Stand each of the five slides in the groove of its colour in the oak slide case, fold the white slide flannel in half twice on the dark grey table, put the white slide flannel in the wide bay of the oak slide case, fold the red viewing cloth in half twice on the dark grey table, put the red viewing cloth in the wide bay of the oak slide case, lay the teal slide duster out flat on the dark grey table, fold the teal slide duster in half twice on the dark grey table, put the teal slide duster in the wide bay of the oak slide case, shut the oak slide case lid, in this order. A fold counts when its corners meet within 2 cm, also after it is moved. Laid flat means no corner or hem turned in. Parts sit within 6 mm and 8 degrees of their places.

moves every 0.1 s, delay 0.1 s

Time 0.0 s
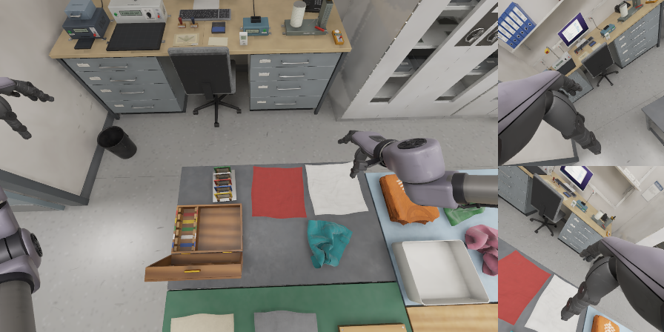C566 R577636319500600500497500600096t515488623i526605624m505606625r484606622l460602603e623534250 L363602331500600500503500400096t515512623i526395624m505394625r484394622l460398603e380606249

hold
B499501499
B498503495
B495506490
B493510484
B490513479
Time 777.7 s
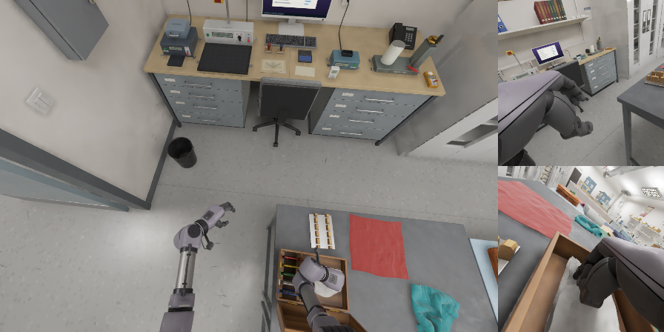C565 R596761227523597492591476466000t521544580i520547625m505543575r489540567l473537560e553653197 L475722289547588510461530413043t515482624i523424625m505424625r489460566l473463559e449652192

R504500500
R504500500
R504500500
R502500500
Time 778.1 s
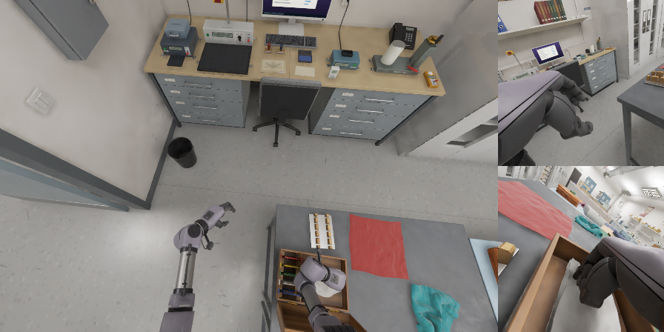C565 R597761227523597492591476466000t521544580i520547625m505543575r489540567l473537560e553653197 L475722289547588510461530413043t515482624i523424625m505424625r489460566l473463559e449652192

hold
hold
R501500500
R503499500
R502497500
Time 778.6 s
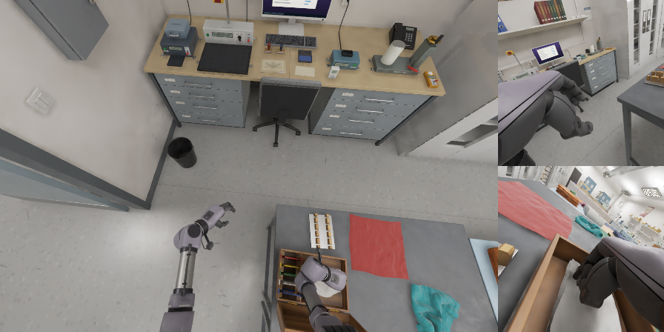C565 R598761227523597492591476466000t521544580i520547625m505543575r489540567l473537560e554653197 L475722289547588510461530413043t515482624i523424625m505424625r489460566l473463559e449652192

R501494499
R499490500
R500486501
R502482502
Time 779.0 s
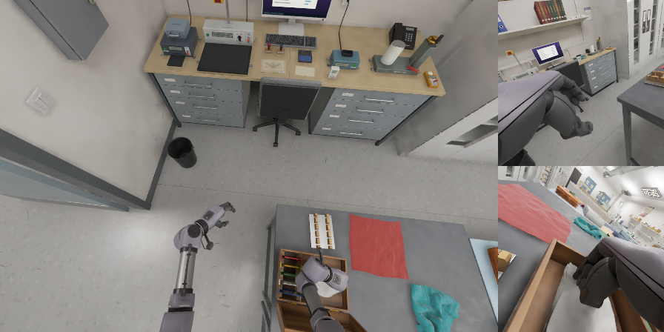C565 R599758227523597492591476466000t521544580i520547625m505543575r489540567l473537560e554652194 L475722289547588510461530413043t515482624i523424625m505424625r489460566l473463559e449652192

R504480503
R508481504
R511483505
R515486505
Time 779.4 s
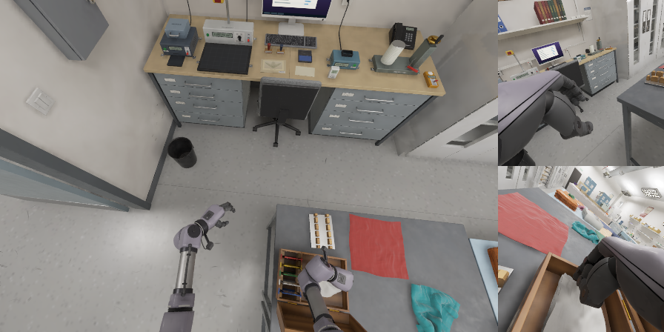C565 R601749229523597492591476466000t521544580i520547625m505543575r489540567l473537560e555651187 L475722289547588510461530413043t515482624i523424625m505424625r489460566l473463559e449652192

R518490505
R518494504
R516496503
R510498502
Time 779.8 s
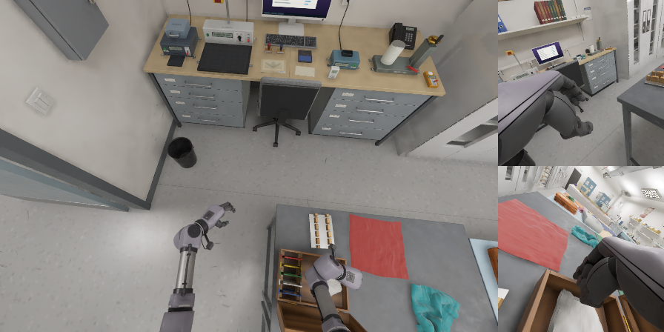C565 R608745231523597492591476466000t521544580i520547625m505543575r489540567l473537560e560650185 L475722289547588510461530413043t515482624i523424625m505424625r489460566l473463559e449652192

hold
hold
hold
R506500502
R512500504
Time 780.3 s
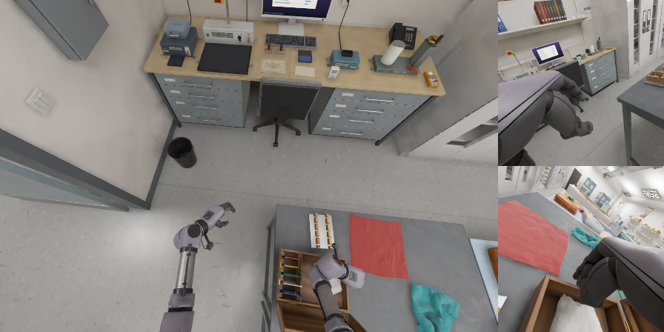C565 R610745231523597492591476466000t521544580i520547625m505543575r489540567l473537560e562650185 L475722289547588510461530413043t515482624i523424625m505424625r489460566l473463559e449652192

R517500506
R518501505
R519502505
R520503505
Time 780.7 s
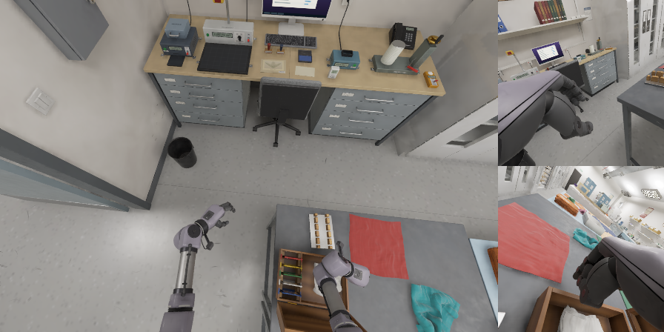C565 R616745233523597492591476466000t521544580i520547625m505543575r489540567l473537560e566650188 L475722289547588510461530413043t515482624i523424625m505424625r489460566l473463559e449652192

R520505505
R518508503
R515509503
R512508502
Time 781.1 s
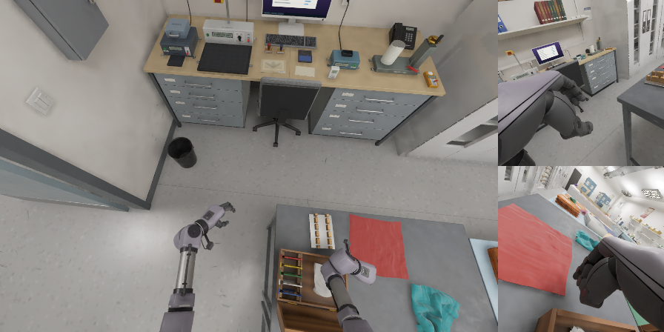C565 R625747235523597492591476466000t521544580i520547625m505543575r489540567l473537560e570651193 L475722289547588510461530413043t515482624i523424625m505424625r489460566l473463559e449652192

R506505501
hold
R500500500
hold
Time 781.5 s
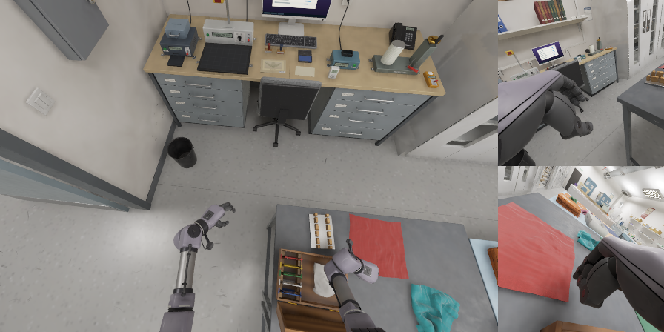C565 R628750235523597492591476466000t521544580i520547625m505543575r489540567l473537560e571651196 L475722289547588510461530413043t515482624i523424625m505424625r489460566l473463559e449652192

B500499500
B500494500
B499484500
B498471500
B498460499
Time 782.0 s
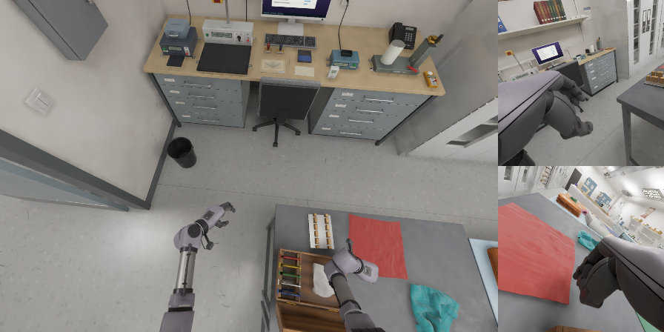C565 R628750235523597492591476466000t521544580i520547625m505543575r489540567l473537560e573651196 L476722289546588510461530413043t515482624i523424625m505424625r489460566l473463559e450652192

B497450499
B497444499
B496438499
B496435499
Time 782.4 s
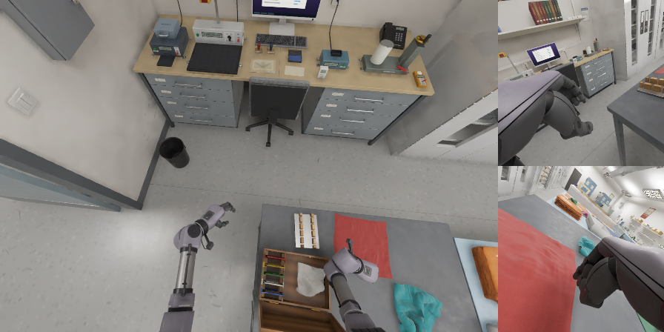C566 R634751228523597491590476464000t521544580i520547625m505543575r489540567l473537560e578652190 L482723284547588509460530414043t515482624i523424625m505424625r489460566l473463559e455654188

B496436499
B497437499
B497441499
B497447500
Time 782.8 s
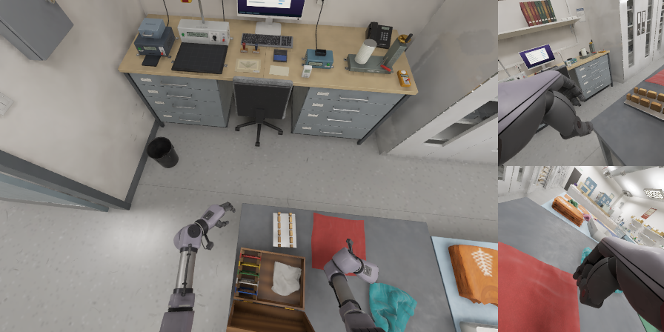C566 R634749232523597492591476465000t521544580i520547625m505543575r489540567l473537560e578651194 L481722286547588509461530413043t515482624i523424625m505424625r489460566l473463559e455652190

B497455500
B498465499
B499476499
B499488500
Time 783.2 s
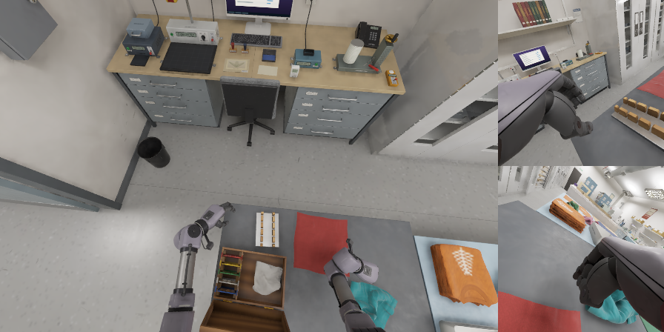C566 R633748234523597492591476466000t521544580i520547625m505543575r489540567l473537560e576649195 L480720288547588510461530413043t515482624i523424625m505424625r489460566l473463559e454651191

hold
hold
hold
hold
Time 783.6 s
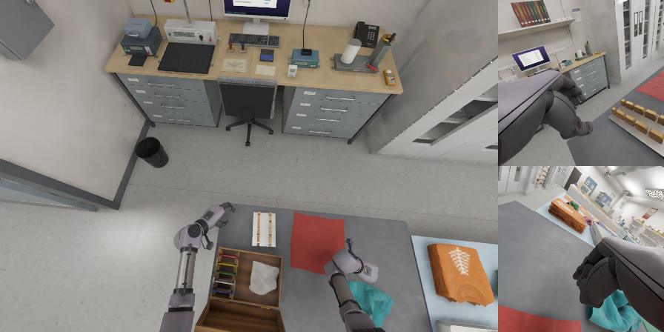C566 R629751233523597492591476466000t521544580i520547625m505543575r489540567l473537560e573652194 L476723287546588510461530413043t515482624i523424625m505424625r489460566l473463559e451653190

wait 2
Rt500500503i500504501m500500501
Rt499497520i502519504m500501513
Rt496478539i503535504m500512533
Rt495455538i504545501m500542545
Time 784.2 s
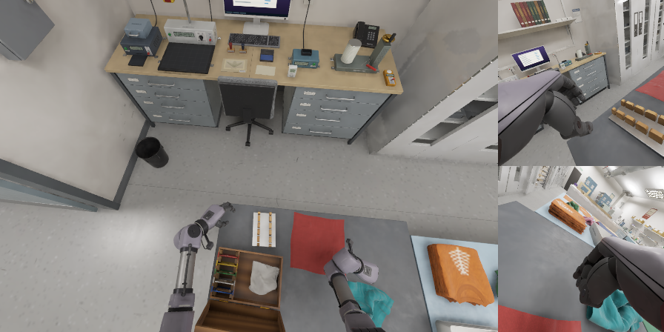C566 R630751233523597492591476466000t521544587i521551626m505543579r489540567l473537560e573652194 L477723287547588510461530413043t515482624i523424625m505424625r489460566l473463559e451653190

Rt496452521i504541496m500555533
Rt498467504m500547514
Rt499484498i502516496m500525502
Rm500510500
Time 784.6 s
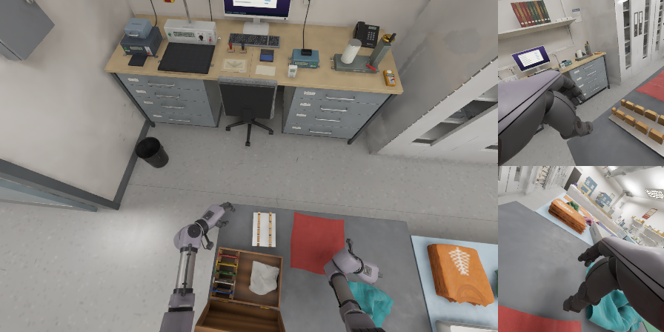C566 R630751233523597492591476466087t516495624i525597627m505597625r489540567l473537560e573652194 L477723287547588510461530413043t515482624i523424625m505424625r489460566l473463559e451653190

Rt500496499
hold
Rt500499500
Rt500507502i500498501m500498500
R499500501500497502500t500511502i499495501m500495500 L500501499500499500500
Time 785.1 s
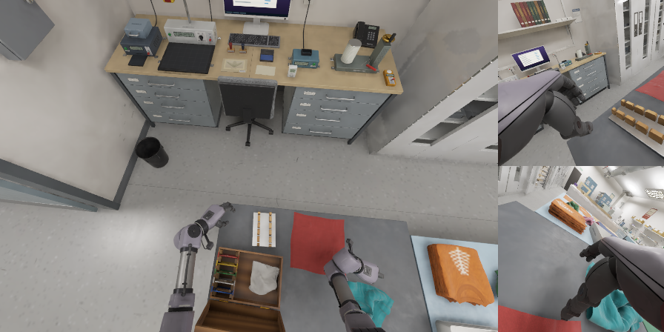C566 R630751233523597492591476466096t515487623i526606624m505606625r489540567l473537560e573652194 L477723287547588510461530413043t515482624i523424625m505424625r489460566l473463559e451653190

R499500502500494504500t500513501i499492501m500492500 L499501498499499500500
R499500502500492505500t500511500i499491500m500490500 L499501496499498500500
R498500503501491506500t500509500i499491500m500490500 L499502496499498500500
R498499504501491507500t500509500i499490500m500489500 L499502496499498500500
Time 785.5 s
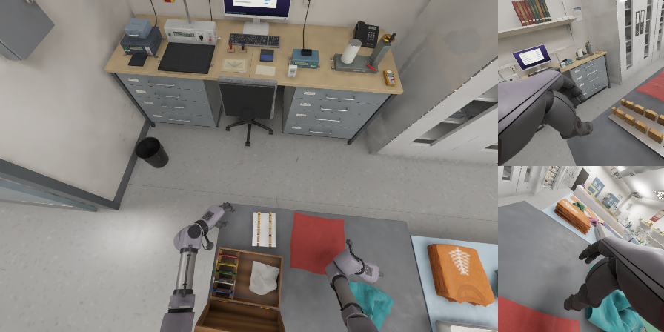C566 R629751234519598493594480473080t515502625i525596626m505598625r489540567l473537560e574651191 L476723286546588510463529412043t515482624i523424625m505424625r489460566l473463559e451653189

R498499504500491508500t500510500i499490500m500489500 L499502497499498500500
R498500505500490508500t500511500i499490500m500489500 L499502497499498499500
R498500504501489508500t500503500i499490500m500490500 L499502496499498499500
R498499504501489509500t500502500i500495500m500495500 L498502495499497500500
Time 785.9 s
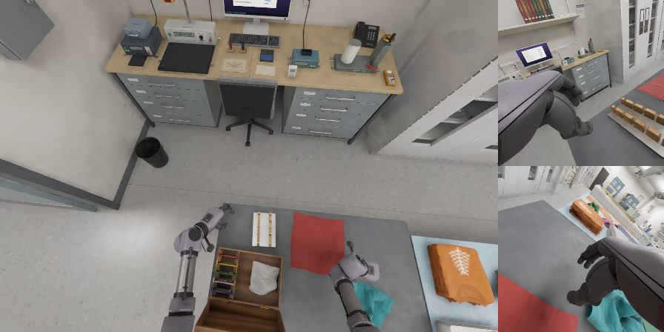C566 R628751236508600496599491486055t515514625i524584626m505584625r489540567l473537560e577649186 L476724284547588510465528411043t515482624i523424625m505424625r489460566l473463559e451653188

R498499505501488510500t500502500i500496500m500496500 L499502495499497500500
R498500506500487510500t500498500i500499500m500499500 L499502496499497500500
R497500506500487510500t500504499i500496499m500497499r500500499l500500499 L498502496498497500500
R497500506501487510500t500501500i500499500m500499500 L498503495498497500500
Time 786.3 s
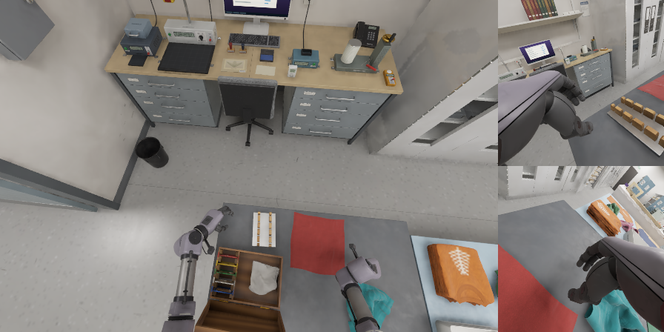C566 R627750238497600497600503502046t515516625i523577626m505577625r489540567l473537560e581647182 L475725283547588510469527409043t515482624i523424625m505424625r489460566l473463559e452652185

R498500505501487509500t500505500i500498500m500498500 L499503495499497500500
R498500505501487509500t500501500i500501500m500500501 L499503494499497499500
R498499507501487509500l500500501 L498503494498497499500
R497500507502486509500t500499500 L498503495498497500500
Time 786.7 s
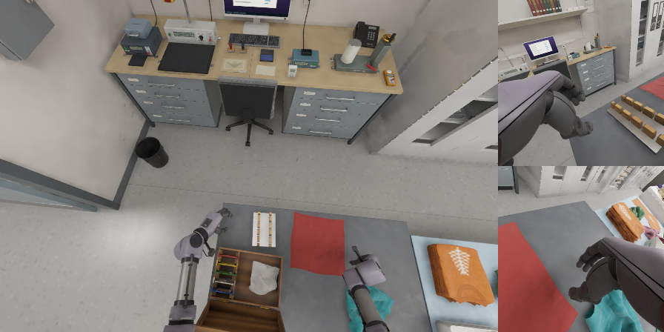C566 R625750241482598496595519523041t515519625i523575625m505575625r489540566l473537559e585645180 L474726280547588510474525407043t515482624i523424625m505424625r489460566l473463559e452652183

R497500506502486508500 L499502496499497500500
R497500506502486507500 L499502495499497500500
R496500506503486506500 L498503494498497500500
R496500507504485506500 L498503494498497500500
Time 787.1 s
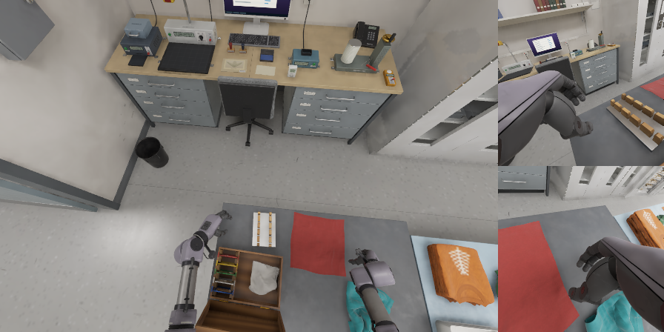C566 R623750243471596493585529543043t515518624i523576625m505576626r489540566l473537560e590643180 L474727278546588510478523405043t515482624i523424625m505424625r489460566l473463559e453651181

R496500506504486505500 L498502495499497499500
R497499506505486504500 L498503495499497499500
R496499506506486503500 L498503495498497500500
R496500506506486502500 L499503494498497500500
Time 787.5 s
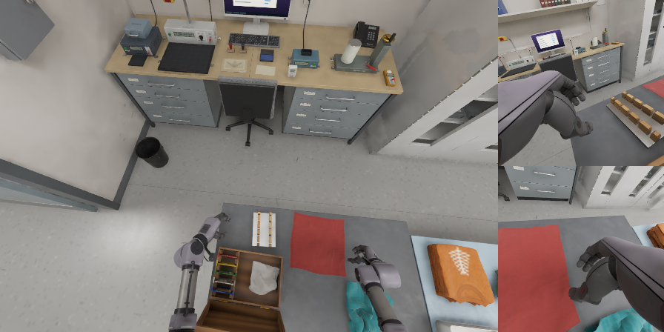C566 R621750246466594493572531562043t515518625i523576625m505576626r489540566l473537560e593642181 L473728276547588511482521404043t515482624i523424625m505424625r489460566l473463559e453651179

R496500506506486502500 L498502494499497500500
R496500505507486501500 L498502495499497500500
R497500505507486501500 L499503495498497500500
R496500505507487501500 L499503495498497500500
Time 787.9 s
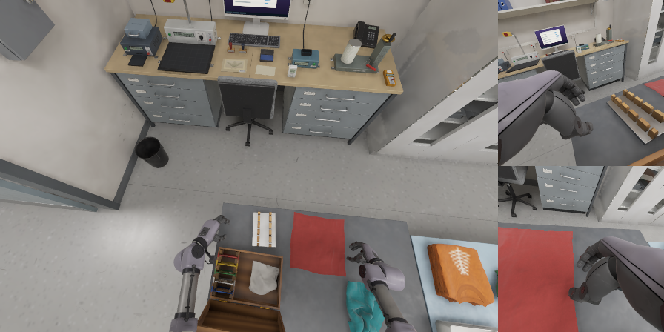C566 R619750249465593495556526579043t515518625i523576625m505576626r489540566l473537560e595641182 L472730273546588511487519403043t515482624i523424625m505424625r489460566l473463559e454650177

R496499506507487501500 L498503495499497500500
R496500504507487501500 L498502495499497500500
R496500505507488501500 L499502495499498499500
R497499505506489500500 L499502496499498499500
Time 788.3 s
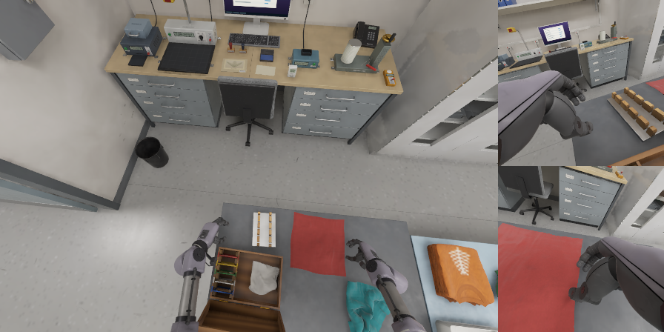C566 R617750251464593498540517590043t515518625i523576625m505576626r489540566l473537560e599640184 L471731271546588511491516402043t515482624i523424625m505424625r489460566l473463559e455649175

R496500505506489500500 L498503496498497500500
R497500504506489501500 L499502496
R498499504505489501500 L500502497499498500500
R497499504505490501500 L499502497499498500500
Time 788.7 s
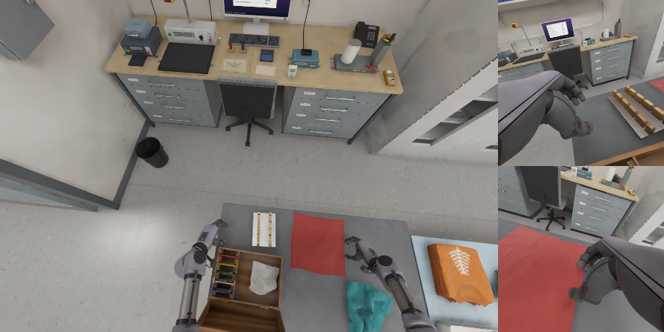C566 R616750253464593501524509597043t515518625i523576625m505576626r489540566l473537560e603638189 L471732269546588510495514401043t515482624i523424625m505424625r489460566l473463559e455649174

R497500504505491501500 L498502496499498500500
R498500503504492501500 L499501497499498500500
R498500503503493501500 L499501498
R499500502502496500500 L500501499500499500500
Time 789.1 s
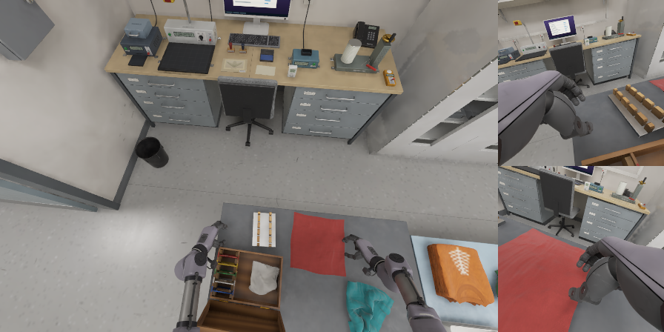C566 R615750255463593502511502599043t515518625i523576625m505576626r489540566l473537560e604638194 L470732268546588510498513401043t515482624i523424625m505424625r489460566l473463559e456648173

R499500501501498500500
L500500499
hold
hold
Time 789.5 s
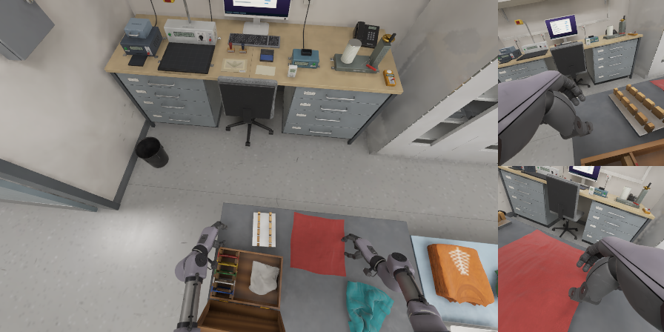C566 R614750255463593503507500600043t515518625i523576625m505576626r489540566l473537560e604639196 L470733268546588511499513401043t515482624i523424625m505424625r489460566l473463559e456648173

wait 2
R499500500
R498500500 B500499499
R497500500 B500498499
R496500501 B500496499
R495500502 B500495499
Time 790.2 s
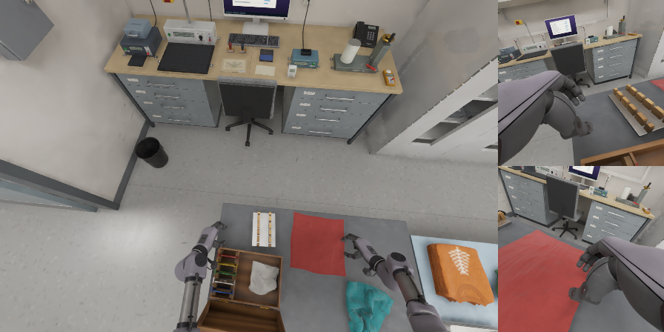C566 R614750255463593503507500600043t515518625i523576625m505576626r489540566l473537560e604639196 L470733268546588511499513401043t515482624i523424625m505424625r489460566l473463559e456648172

R495500501 B500495498
R494500501500499500500 B500495498
R492500501 B500494498
R491500502 B500492498
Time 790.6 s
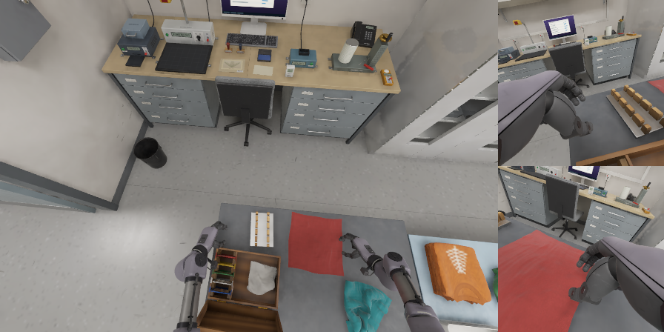C566 R616749260463593502507500600043t515518625i523576625m505576626r489540566l473537560e608638198 L475731271546588511499513401043t515482624i523424625m505424625r489460566l473463559e461647176

R491500502 B499491497
R491500503500499500500 B499491497
R489500502 B500491497
R488500503 B500490496
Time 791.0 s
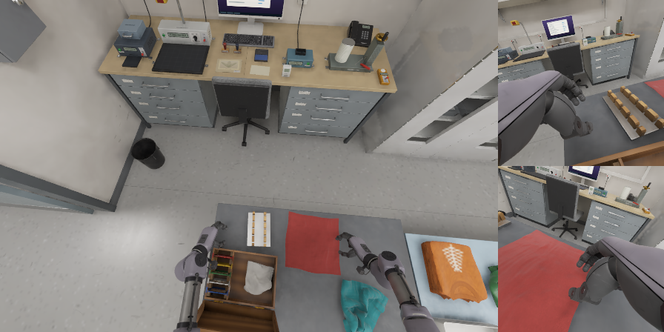C565 R609750259463593502506500600043t515518625i523576625m505576626r489540566l473537560e603639195 L472732270546588511498513401043t515482624i523424625m505424625r489460566l473463559e457648175

R487500503500499500500 B500489496
R487500502 B500488496
R487500503 B500487496
R486500504500499500500 B499487496
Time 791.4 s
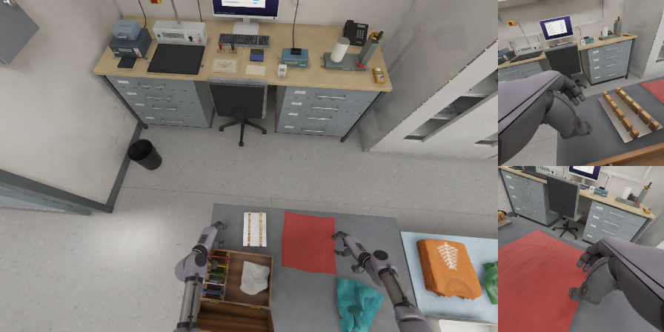C565 R606747260463593501503500600043t515518625i523576625m505576626r489540566l473537560e604637193 L474729268546588512500513401043t515482624i523424625m505424625r489460566l473463559e462645173

R485500503 B499487495
R484500503500499500500 B500486495
R483500503500499500500 B500485495
R484499504500499500500 B500485495
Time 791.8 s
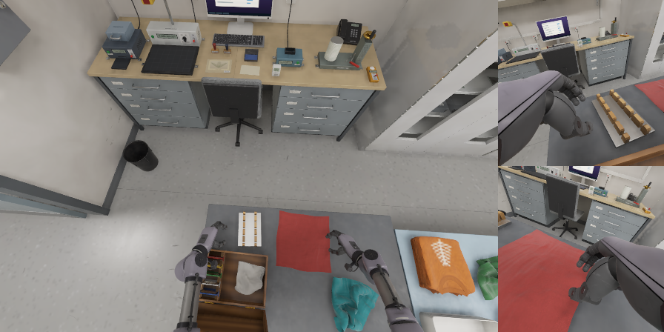C566 R599749262462593501502500600043t515518625i523576625m505576626r489540566l473537560e599641191 L474731269546588511499513401043t515482624i523424625m505424625r489460566l473463559e460647174

R482500503500499500500 B499485495
R482500503 B499485495
R482500503500499500500 B499484495
R481500504500498500500 B500483494
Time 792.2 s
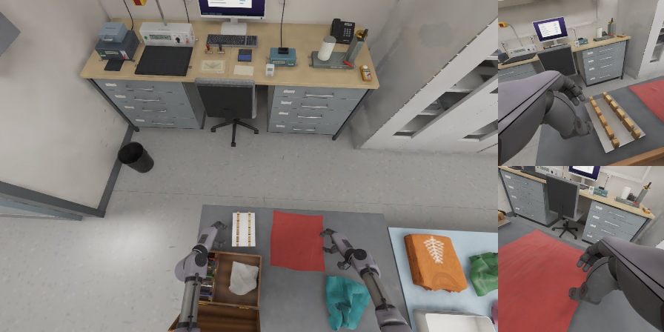C565 R589746270463593501503500600043t515518625i523576625m505576626r489540566l473537560e591641195 L471729278546588510498513401043t515482624i523424625m505424625r489460566l473463559e456645183

R481500504 B500483494
R481500504500499500500 B500483494
R480500503500499500500 B499483494
R480500503 B499483494
